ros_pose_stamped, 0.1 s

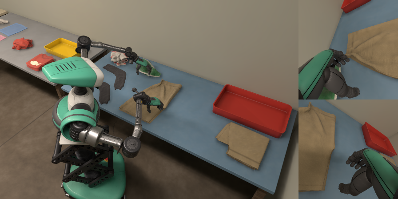R 499 58 130, 4 2 -100, 89 45 5, 56, tips 15 11 124, 21 82 126, 4 82 126, -13 82 121, -28 84 109. L 470 470 136, 0 0 -100, -100 8 0, 75, tips 15 -2 124, 21 -92 125, 4 -92 125, -13 -92 122, -27 -93 108. Base. Camera 359 -1076 1296, 7 73 -68, 99 -12 -3
right_pose: {position: {x: 0.4993, y: 0.0581, z: 0.1303}, orientation: {x: 0.522, y: 0.853, z: 0.021, w: 0.013}}
right_gripper: {position: 0.0558}
right_thumb: {thumb_x: 0.0149, thumb_y: 0.0114, thumb_z: 0.1244}
right_index: {index_x: 0.0211, index_y: 0.0820, index_z: 0.1258}
right_middle: {middle_x: 0.0039, middle_y: 0.0823, middle_z: 0.1257}
right_ring: {ring_x: -0.0126, ring_y: 0.0819, ring_z: 0.1213}
right_little: {little_x: -0.0275, little_y: 0.0843, little_z: 0.1092}
left_pose: {position: {x: 0.4701, y: 0.4701, z: 0.1361}, orientation: {x: 0.676, y: -0.736, z: 0.001, w: 0.002}}
left_gripper: {position: 0.0753}
left_thumb: {thumb_x: 0.0154, thumb_y: -0.0016, thumb_z: 0.1243}
left_index: {index_x: 0.0211, index_y: -0.0922, index_z: 0.1253}
left_middle: {middle_x: 0.0042, middle_y: -0.0917, middle_z: 0.1250}
left_ring: {ring_x: -0.0126, ring_y: -0.0918, ring_z: 0.1218}
left_little: {little_x: -0.0275, little_y: -0.0926, little_z: 0.1080}
base: {forward: 0.0000, left: 0.0000, turn_left: 0.000}

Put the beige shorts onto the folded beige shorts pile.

right_pose: {position: {x: 0.5005, y: 0.0571, z: 0.1297}, orientation: {x: 0.522, y: 0.853, z: 0.021, w: 0.011}}
right_gripper: {position: 0.0557}
right_thumb: {thumb_x: 0.0153, thumb_y: 0.0116, thumb_z: 0.1239}
right_ring: {ring_x: -0.0133, ring_y: 0.0819, ring_z: 0.1222}
right_little: {little_x: -0.0279, little_y: 0.0839, little_z: 0.1095}
left_pose: {position: {x: 0.4712, y: 0.4692, z: 0.1361}, orientation: {x: 0.676, y: -0.737, z: -0.001, w: 0.003}}
left_thumb: {thumb_x: 0.0146, thumb_y: -0.0016, thumb_z: 0.1243}
left_index: {index_x: 0.0210, index_y: -0.0920, index_z: 0.1253}
left_middle: {middle_x: 0.0042, middle_y: -0.0922, middle_z: 0.1250}
left_ring: {ring_x: -0.0126, ring_y: -0.0919, ring_z: 0.1218}
left_little: {little_x: -0.0278, little_y: -0.0941, little_z: 0.1078}
base: {forward: 0.0151, left: -0.0280, turn_left: 0.100}
